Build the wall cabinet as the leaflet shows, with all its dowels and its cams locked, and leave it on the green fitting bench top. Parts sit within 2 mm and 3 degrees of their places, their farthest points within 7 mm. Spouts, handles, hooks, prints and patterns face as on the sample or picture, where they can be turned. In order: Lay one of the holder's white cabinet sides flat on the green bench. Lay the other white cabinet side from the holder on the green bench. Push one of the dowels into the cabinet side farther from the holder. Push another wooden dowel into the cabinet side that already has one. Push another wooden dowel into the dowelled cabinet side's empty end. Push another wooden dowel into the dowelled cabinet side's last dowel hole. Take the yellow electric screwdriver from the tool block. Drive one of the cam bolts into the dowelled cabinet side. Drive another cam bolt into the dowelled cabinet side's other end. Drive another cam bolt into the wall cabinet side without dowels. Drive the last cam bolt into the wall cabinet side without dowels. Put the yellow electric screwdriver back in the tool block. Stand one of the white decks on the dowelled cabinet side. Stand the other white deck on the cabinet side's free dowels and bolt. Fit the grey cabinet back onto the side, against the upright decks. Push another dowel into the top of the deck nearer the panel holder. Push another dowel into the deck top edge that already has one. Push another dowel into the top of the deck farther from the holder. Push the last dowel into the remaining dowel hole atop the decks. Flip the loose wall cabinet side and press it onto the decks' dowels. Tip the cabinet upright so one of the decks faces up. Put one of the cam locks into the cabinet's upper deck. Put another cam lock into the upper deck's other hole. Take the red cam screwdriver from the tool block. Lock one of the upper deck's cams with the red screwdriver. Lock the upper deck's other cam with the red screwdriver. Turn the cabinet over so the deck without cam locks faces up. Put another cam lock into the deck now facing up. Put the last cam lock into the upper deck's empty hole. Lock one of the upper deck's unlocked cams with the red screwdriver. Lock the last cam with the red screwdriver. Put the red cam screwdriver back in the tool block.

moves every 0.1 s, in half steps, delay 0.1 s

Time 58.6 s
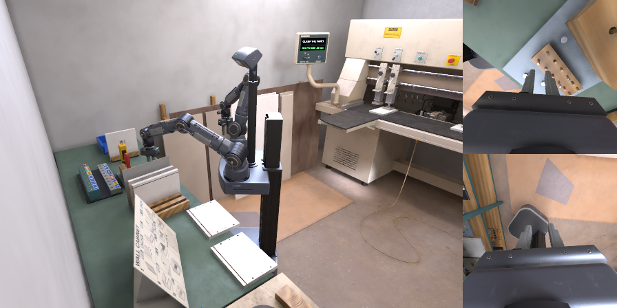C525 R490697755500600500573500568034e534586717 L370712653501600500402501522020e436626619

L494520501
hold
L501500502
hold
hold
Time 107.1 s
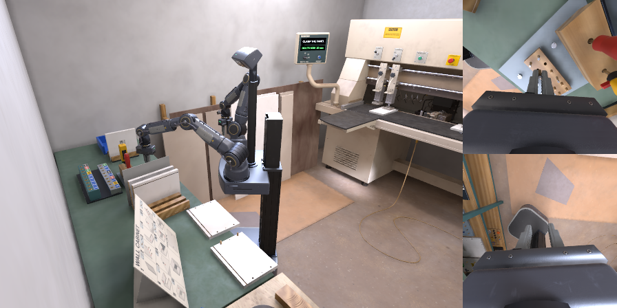C525 R490697755500600500573500568034e534586717 L367706649499600500402499520006e440628633

L597456470499510498500
L597460463499510498500
L599462455499510498500
L596466450499510498500
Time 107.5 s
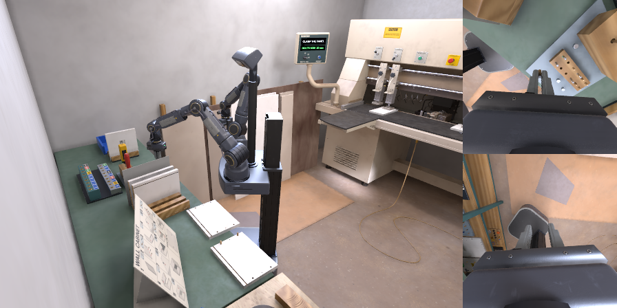C525 R490697755500600500573500568034e534586717 L388696642499600500404499528006e455607630

L592472443499510498500
L590476437499510498500
L589478430499510498500
L583482429499508498500
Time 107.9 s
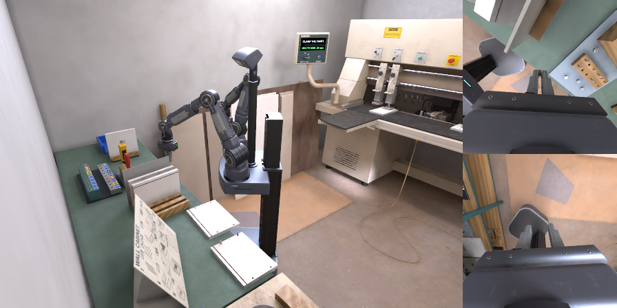C525 R490697755500600500573500568034e534586717 L408690629499600500407499535006e471592619

L581486426499508498500
L579488422499510498500
L577490419499510498500
L574492418499508498500
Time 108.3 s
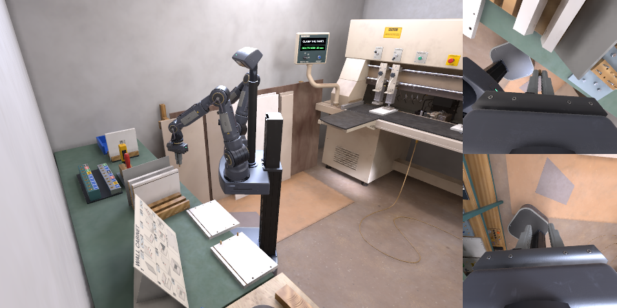C525 R490697755500600500573500568034e534586717 L426687612499600500409499542006e486584603

L570496416499508498500
L569498414499508498500
L568500413497508499500
L566502409497508499500
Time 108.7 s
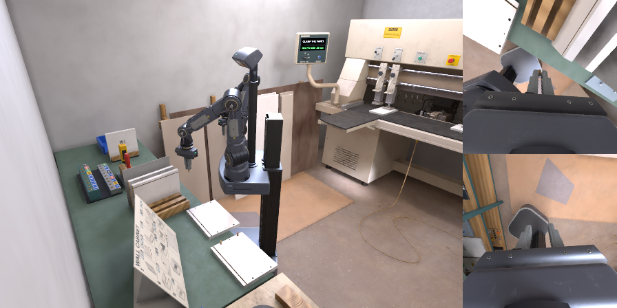C525 R490697755500600500573500568034e534586717 L441687594499600501412499548006e502584580

L562504407499508498500
L563504404497508499500
L563506404496506498500
L560508404496506498500e598576446
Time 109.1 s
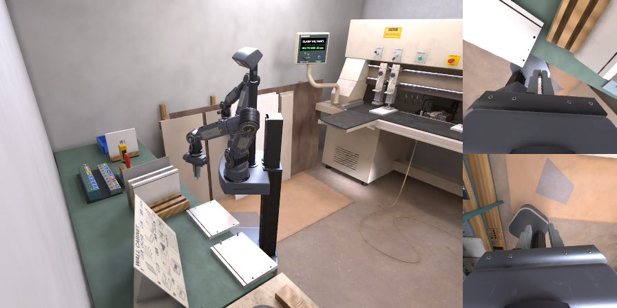C525 R490697754500600500573500568034e534586717 L455688574499600501416498554006e521598549

L557508403497508499500e598574465
L556510401497508499500e594566484
L557510398498506497500e583558497
L556512401498506497500e574554506
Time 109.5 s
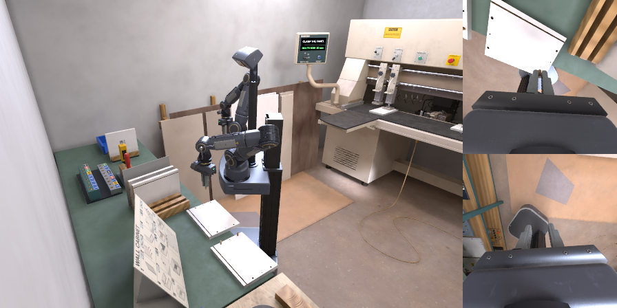C525 R490697754500600500573500568034e534586717 L468690554499600501420499560006e542614541

L555512400497506499500e567548513
L555514400497506499500e555542513
L554516398498508497500e546540509
L554516398498508497500e535538507
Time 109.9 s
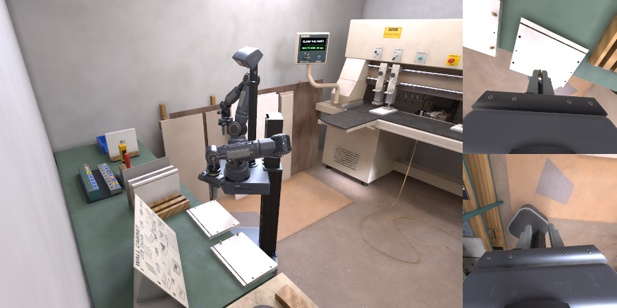C525 R490697755500600500573500568034e534586717 L480694533499600501423499564006e556626542

L554516398499506498500e526534505
L551516400497506499500e519530500
L551518397497508499500e514530496
L551520397499508498500e505530490
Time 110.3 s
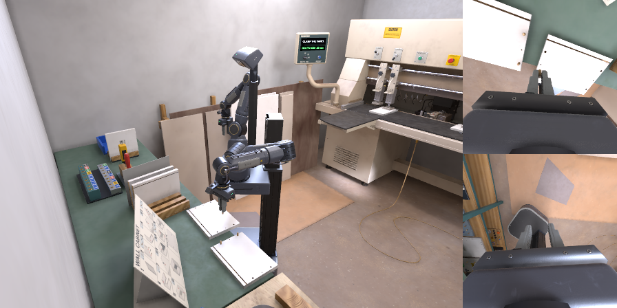C525 R490697755499600500573500568034e534586717 L491698511499600501428499569006e562634543

L550520398499506498500e499532484
L549520397498506497500e494532480
L548520399496508498500e487530475
L549522397497508499500e483532473
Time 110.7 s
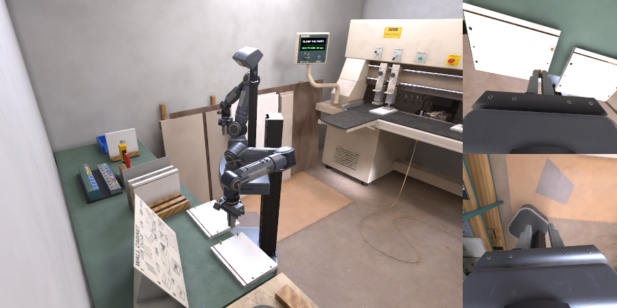C525 R490697754499600500573500568034e534586717 L500702492500600501431499573006e562641539

L546522400497508499500e475532468
L546522400499508498500e467532466
L545522399499508498500e458532463
L547524398497508499500e450536458
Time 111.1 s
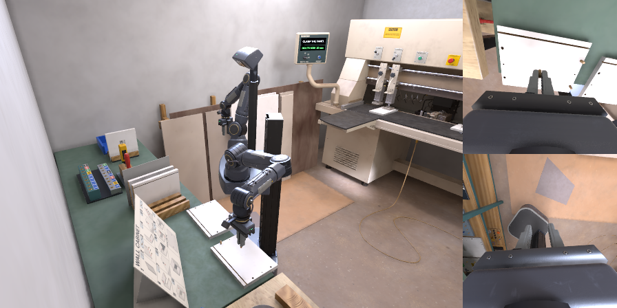C525 R490697754499600500573500568034e534586717 L511709467500600501438499578006e557648532

L543522402496508498500e440536457
L539522412496506498500
L528528440499504498500
L516528469
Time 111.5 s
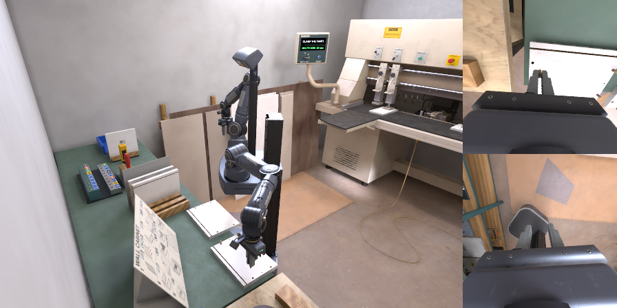C525 R490697754500600500573500568034e534586717 L519715448500600501442499582006e544656523

L509516487497500499500
L503502498
hold
hold
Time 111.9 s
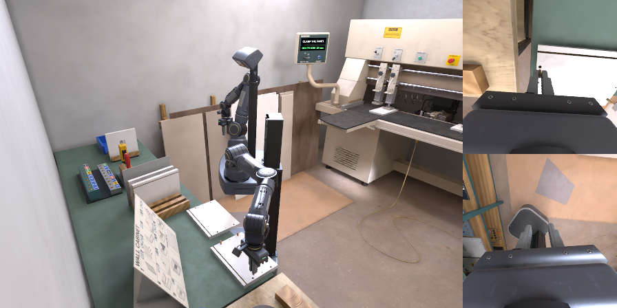C525 R490697755499600500573500568034e534586717 L521718445500600500443500582006e540659521

hold
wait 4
L498496504
hold
hold
